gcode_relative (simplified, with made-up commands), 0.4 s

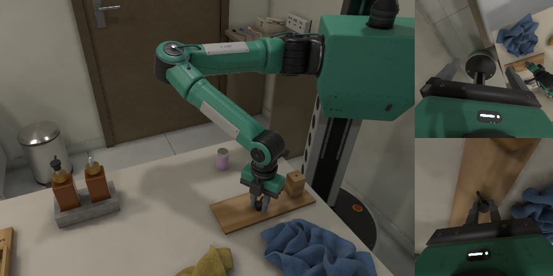R 467 -323 27, 1 0 -100, 44 90 0, 24. L 572 45 374, 0 0 -100, 0 -100 0, 110. Base. Camera 1118 -375 740, -79 -12 -60, -14 99 -1

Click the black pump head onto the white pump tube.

T1 G91 G1 X3.4 Y-31.6 Z52.4 A-0.5 B0.5 C2.9 S12.7
T2 G91 G1 X-0.1 Y0.3 Z0.0
